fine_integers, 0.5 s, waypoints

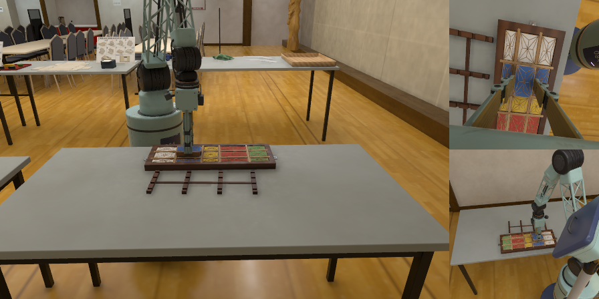R 472 -150 71, -5 1 -100, -72 69 4, 55. Base. Camera 1429 -899 585, -65 64 -41, 71 71 0
47241,-15047,7092,12213,-28438,-445,5480,0,0,0

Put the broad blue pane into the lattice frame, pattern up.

47456,-14977,6444,12091,-28488,-449,4520,3,6,1
